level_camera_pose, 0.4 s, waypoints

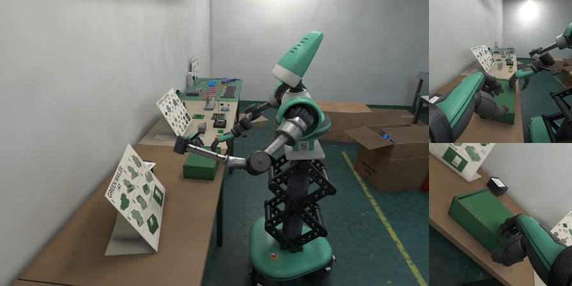R 31 739 1484, -19 98 -1, -98 -19 -5, 46, tips 15 16 124, 21 78 125, 4 77 125, -12 78 122, -28 79 109. L -59 600 1268, 53 72 45, 33 31 -89, 31, tips 15 -24 124, 21 -69 125, 4 -70 125, -13 -70 121, -28 -72 109. Base. Camera 824, 0 41 91, 100 0 0
R508685621481598499402481495046t500500500i500500500m500500500r500500500l500500500 L485650567553572545533531411031t500500500i500500500m500500500r500500500l500500500 B500500500

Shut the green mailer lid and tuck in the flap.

R508684622482598499402482495045i500498500m500499502
